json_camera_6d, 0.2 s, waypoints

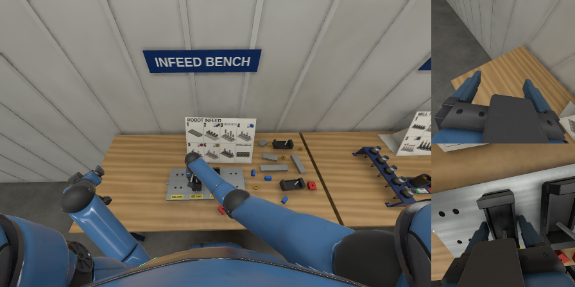R -110 214 932, 0 61 79, 100 -1 1, 67. L -517 137 632, -56 -9 82, 68 -61 40, 94. Base. Camera 911, 0 -61 -80
{"right": {"position": [-0.110, 0.214, 0.932], "rotation": [-0.017, -0.794, 0.608, 1.000, -0.013, 0.012], "gripper": 0.067}, "left": {"position": [-0.517, 0.137, 0.632], "rotation": [-0.465, -0.787, -0.405, 0.683, -0.610, 0.401], "gripper": 0.094}, "base": [0.000, 0.000, 0.000]}

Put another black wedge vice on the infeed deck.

{"right": {"position": [-0.110, 0.213, 0.931], "rotation": [-0.017, -0.794, 0.607, 1.000, -0.012, 0.012], "gripper": 0.067}, "left": {"position": [-0.517, 0.137, 0.632], "rotation": [-0.465, -0.787, -0.406, 0.683, -0.610, 0.401], "gripper": 0.094}, "base": [0.000, 0.000, 0.000]}
